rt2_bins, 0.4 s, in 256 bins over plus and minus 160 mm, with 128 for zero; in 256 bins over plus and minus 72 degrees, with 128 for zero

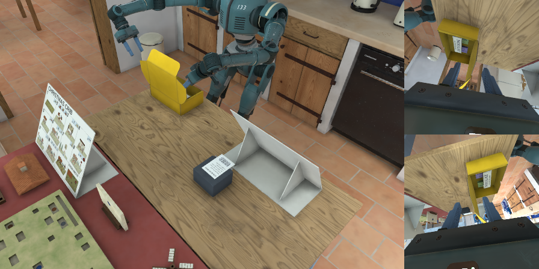R 613 -211 1039, -2 64 -76, -100 1 3, 50. L 608 191 1040, -3 -64 -77, 100 -1 -4, 50. Base. Camera 1384 1035 1816, -51 -51 -69, -71 71 0

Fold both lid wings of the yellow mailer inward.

0 128 128 128 128 128 128 139 132 129 128 127 128 129 138 128 128 128
